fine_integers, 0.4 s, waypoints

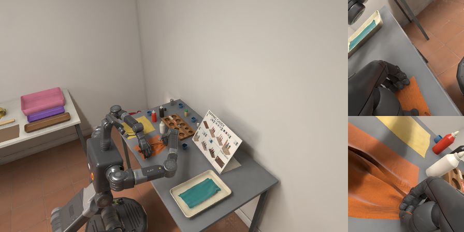R 553 92 14, 0 1 -100, 0 100 1, 0, tips 15 43 122, 20 56 125, 4 56 124, -13 53 122, -28 54 109. L 353 75 15, 1 -2 -100, 0 100 -2, 46, tips 15 -16 124, 21 -78 126, 4 -77 125, -13 -78 122, -28 -80 109. Base. Camera -29 -1149 1281, 39 72 -58, 87 -49 -2
55332,9190,1409,65,31415,202,0,1491,4274,12204,2044,5631,12473,419,5593,12393,-1265,5300,12193,-2805,5450,10901,35332,7485,1518,2,31363,-327,4614,1470,-1624,12435,2116,-7751,12550,396,-7726,12512,-1300,-7803,12185,-2794,-7994,10944,0,0,0

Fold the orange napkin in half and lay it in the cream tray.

55451,9141,1257,61,31406,236,0,1706,5286,11800,2002,4966,12245,431,5370,12295,-1267,5385,12195,-2796,5446,10902,35235,7311,1118,23,31424,-444,2810,1583,-3024,12236,2115,-7001,12451,396,-7426,12412,-1300,-7203,12185,-2794,-7394,10944,9,-22,-2
